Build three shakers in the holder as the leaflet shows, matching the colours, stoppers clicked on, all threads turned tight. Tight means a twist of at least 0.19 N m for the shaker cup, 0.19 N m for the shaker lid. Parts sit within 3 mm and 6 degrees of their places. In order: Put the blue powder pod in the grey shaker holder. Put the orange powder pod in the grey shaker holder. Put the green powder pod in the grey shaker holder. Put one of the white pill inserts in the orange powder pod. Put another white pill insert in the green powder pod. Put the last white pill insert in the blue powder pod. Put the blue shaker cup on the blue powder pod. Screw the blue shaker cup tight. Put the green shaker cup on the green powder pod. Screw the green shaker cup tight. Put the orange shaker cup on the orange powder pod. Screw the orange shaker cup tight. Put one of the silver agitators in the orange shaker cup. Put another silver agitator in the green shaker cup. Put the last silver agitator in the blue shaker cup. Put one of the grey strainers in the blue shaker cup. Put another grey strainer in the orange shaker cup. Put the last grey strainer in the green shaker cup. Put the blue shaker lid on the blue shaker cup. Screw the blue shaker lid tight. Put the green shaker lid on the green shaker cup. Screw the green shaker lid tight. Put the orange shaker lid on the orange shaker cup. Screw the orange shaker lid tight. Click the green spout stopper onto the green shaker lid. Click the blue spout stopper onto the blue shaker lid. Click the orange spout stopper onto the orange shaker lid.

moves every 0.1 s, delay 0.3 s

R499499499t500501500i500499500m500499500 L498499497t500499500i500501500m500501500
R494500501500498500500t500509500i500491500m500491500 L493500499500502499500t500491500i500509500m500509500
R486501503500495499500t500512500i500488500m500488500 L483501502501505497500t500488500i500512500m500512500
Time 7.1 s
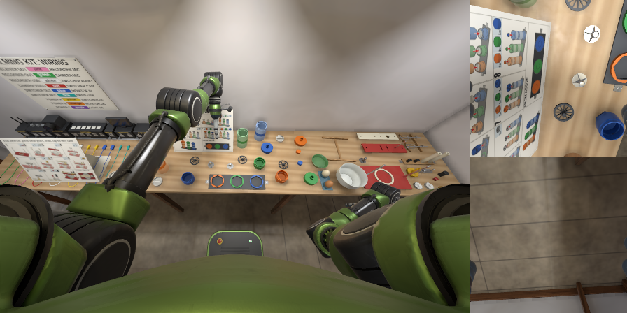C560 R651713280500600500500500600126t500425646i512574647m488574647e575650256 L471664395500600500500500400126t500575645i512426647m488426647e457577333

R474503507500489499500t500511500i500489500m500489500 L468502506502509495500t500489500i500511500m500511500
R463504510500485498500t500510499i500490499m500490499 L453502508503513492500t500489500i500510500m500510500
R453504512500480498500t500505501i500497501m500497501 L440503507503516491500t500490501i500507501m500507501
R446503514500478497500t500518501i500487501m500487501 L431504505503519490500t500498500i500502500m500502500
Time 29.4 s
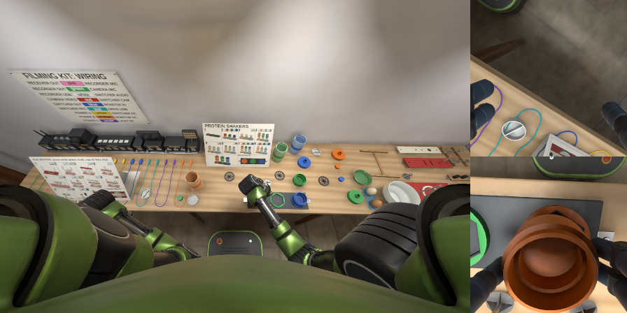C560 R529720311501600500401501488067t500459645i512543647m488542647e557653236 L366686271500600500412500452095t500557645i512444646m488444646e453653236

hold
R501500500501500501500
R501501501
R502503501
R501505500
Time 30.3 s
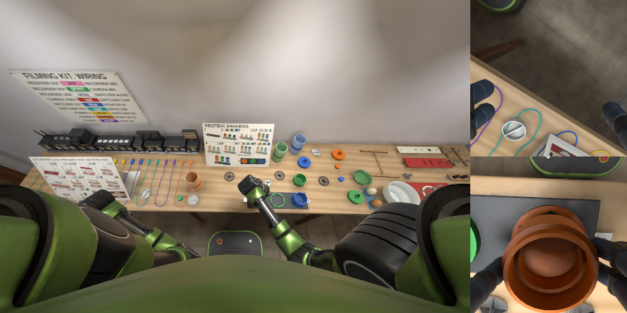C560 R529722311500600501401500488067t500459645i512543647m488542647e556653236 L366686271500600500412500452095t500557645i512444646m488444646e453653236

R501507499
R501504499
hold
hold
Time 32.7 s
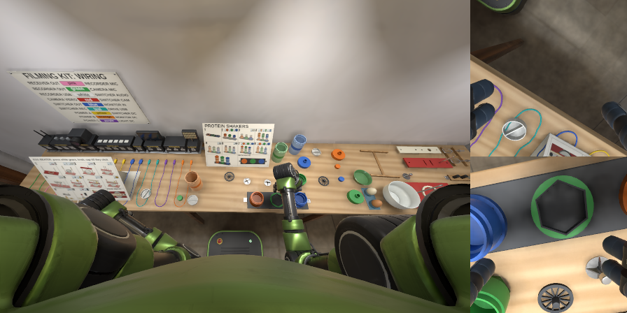C560 R575710319498600500401498516095t500443645i512555647m488555647e551653236 L366686271500600500412500452095t500557645i512444646m488444646e453653236

R529516504
hold
hold
hold
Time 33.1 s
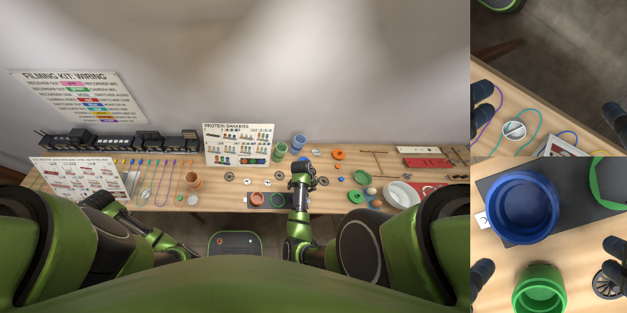C560 R590714322499600500403499525095t500443645i512555647m488555647e551654243 L366686271500600500412500452095t500557645i512444646m488444646e453653236

hold
R500500499
R501500501
R504502513
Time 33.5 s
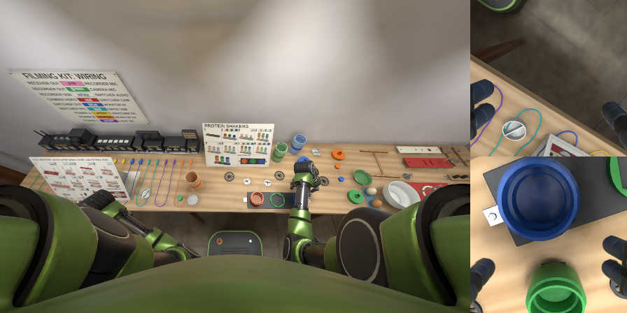C560 R593716322500600500403500526095t500443645i512555647m488555647e552654244 L366686271500600500412500452095t500557645i512444646m488444646e453653236

R508505528
R512510543
R514516550
R512523542
R508526528t500504500i500496500m500497500
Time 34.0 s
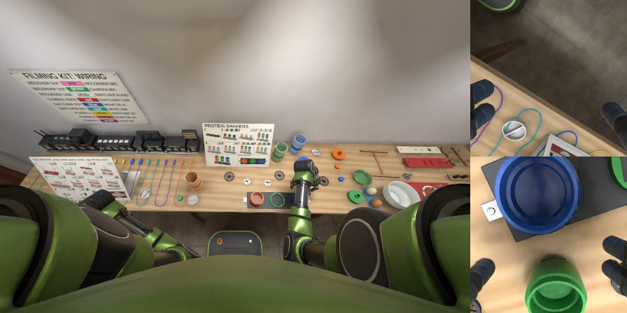C560 R594717327500600500403500526095t500443645i512555647m488555647e554653251 L366686271500600500412500452095t500557645i512444646m488444646e453653236

R504522513t500512500i500489500m500489500
R502513505t500512500i500489500m500489500
Rt500512500i500489500m500489500
Rt500506500i500495500m500495500
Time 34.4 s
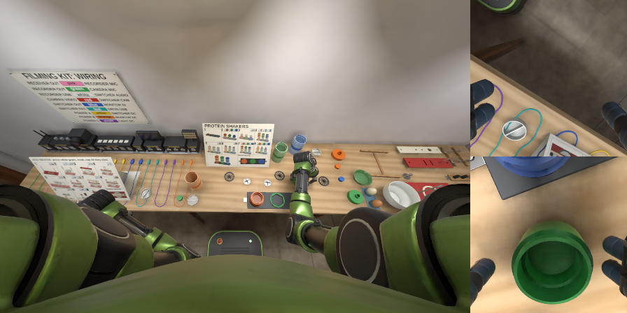C560 R597724339500600500403500526092t500445645i512554647m488554647e557651263 L366686271500600500412500452095t500557645i512444646m488444646e453653235

Rt500505500i500496500m500497500
Rt500510499i500493499m500493499
Rt500516498i500488499m500488499
Ri500488499
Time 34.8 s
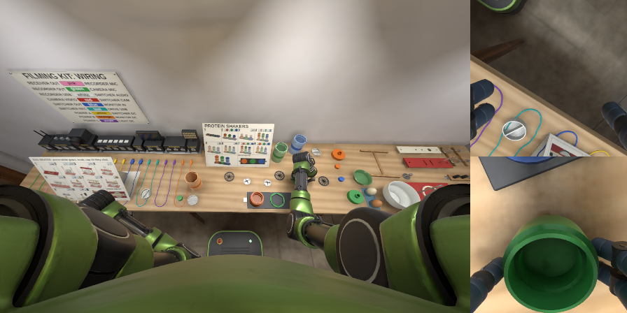C560 R598727341500600500403500526070t500456645i512544647m488544647e558651264 L366686271500600500412500452095t500557645i512444646m488444646e453653236

R499498498t500517498i500485499m500486499
R497490497500499500500
R494480495500496500500
R483474489500491500500
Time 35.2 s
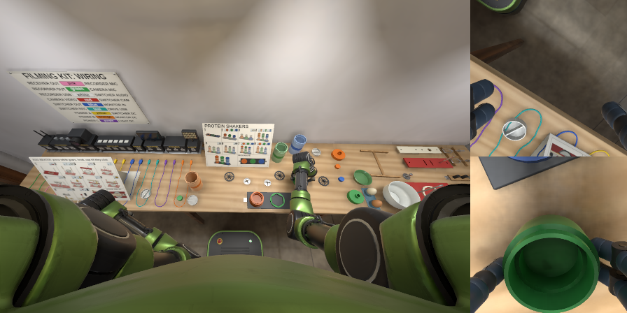C560 R598727340500600500403500526067t500458645i512543647m488543647e557651264 L366686271500600500412500452095t500557645i512444646m488444646e453653236

R472474484500485500500
R461478480500480500500
R455482480500478500500
R452487480500477501500
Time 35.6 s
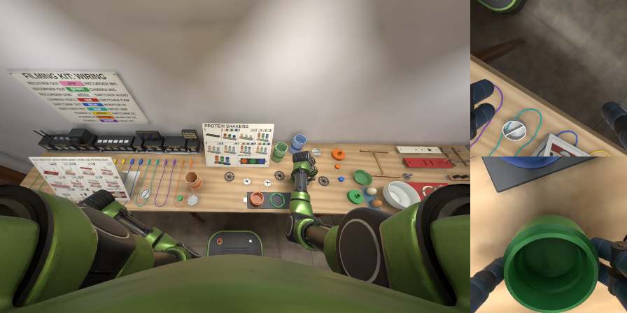C560 R595721339500600500402500521067t500458645i512543647m488542647e555652258 L366686271500600500412500452095t500557645i512444646m488444646e453653236

R452490481500477501500
R453493479500476501500
R455494477501476501500
R459496471501476501500
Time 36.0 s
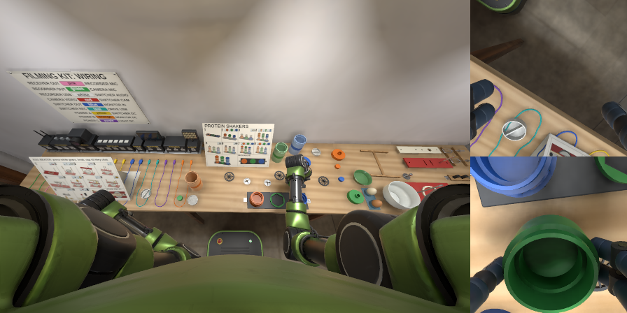C560 R581716333500600500400500498067t500458645i512543647m488542647e552654246 L366686271500600500412500452095t500557645i512444646m488444646e453653236

R463498466501477501500
R470503458500477500500
R477507454500478500500
R485514460500483500500
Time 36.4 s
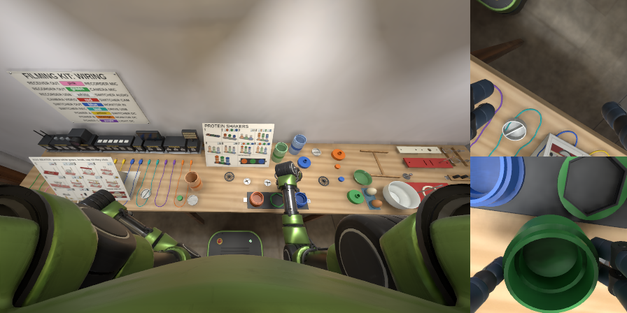C560 R568714326500600501404500472067t500458645i512543647m488542647e552653233 L366686271500600500412500452095t500557645i512444646m488444646e453653236

R492518470500488501500
R496515483
hold
hold
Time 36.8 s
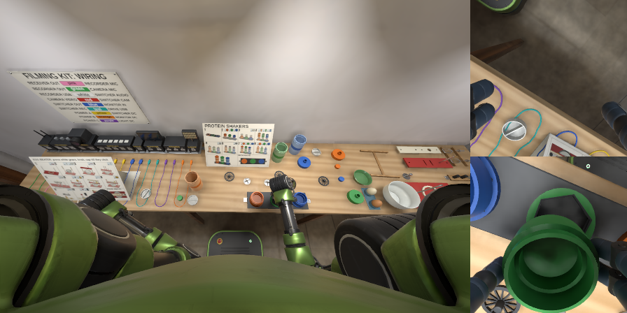C560 R560717314500600501412501452067t500458645i512543647m488542647e555650219 L366686271500600500412500452095t500557645i512444646m488444646e453653236

hold
hold
hold
R501501500
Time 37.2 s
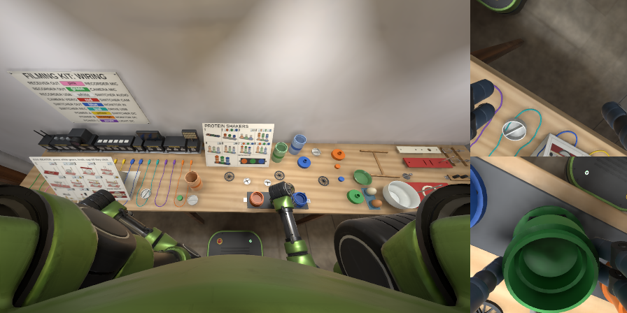C560 R560720311499600501414500449067t500458645i512543647m488542647e555650217 L366686271500600500412500452095t500557645i512444646m488444646e453653236

R501503501
R501507501
R501511501
R500513500
R500513499
